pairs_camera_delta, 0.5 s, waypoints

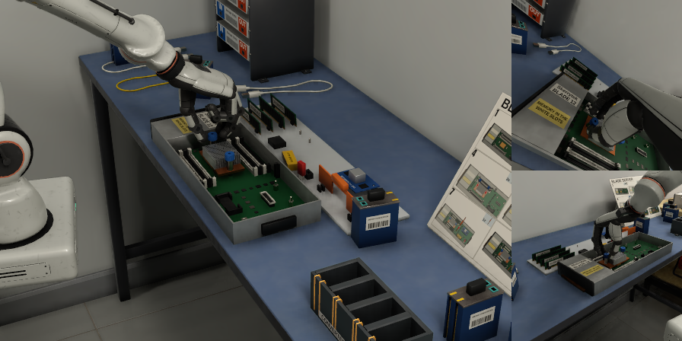R -97 -87 1887, 7 85 52, 90 -28 33, 26, tips 21 43 177, 33 90 178, 9 90 178, -14 57 93, -31 56 85. Base. Camera 1805, -2 -87 -49

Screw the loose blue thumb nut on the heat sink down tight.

position x=+19 y=-18 z=+17 rotation rx=+1.5 ry=+1.3 rz=-2.3 grip=-1 thumb thumb_x=+1 thumb_y=+1 thumb_z=+0 index index_x=+0 index_y=+1 index_z=+0 middle middle_x=+0 middle_y=+0 middle_z=+0 ring ring_x=+0 ring_y=+0 ring_z=+0 little little_x=+1 little_y=+0 little_z=+0 | base forward=+1 left=+0 turn_left=+0.0
